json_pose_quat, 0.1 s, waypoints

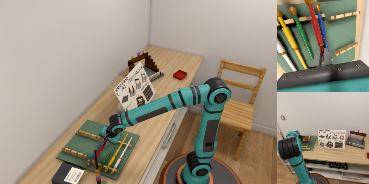R 593 288 844, 40 4 -91, 91 7 40, 9. Camera -17 1121 2004, 34 -72 -60, -90 -44 2
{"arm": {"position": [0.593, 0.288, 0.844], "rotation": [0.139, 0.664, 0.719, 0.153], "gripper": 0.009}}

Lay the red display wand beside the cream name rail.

{"arm": {"position": [0.597, 0.289, 0.862], "rotation": [0.142, 0.663, 0.720, 0.152], "gripper": 0.000}}
